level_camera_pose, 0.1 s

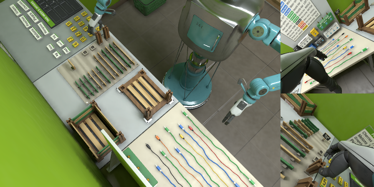R -280 1328 993, 0 100 0, -75 0 -66, 41, tips 15 19 124, 24 75 125, 7 75 125. L 494 1257 400, 0 100 0, 64 0 77, 96, tips 15 12 123, 21 -106 124, 4 -106 125. Base. Camera 1476, 0 92 38, 100 0 0
R430832498500600500425500434041t500500500i500500500m500500500 L623814350500600500564500577096t500500500i500500500m500500500 B500500500

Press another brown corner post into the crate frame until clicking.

R430836498500600500425500434041
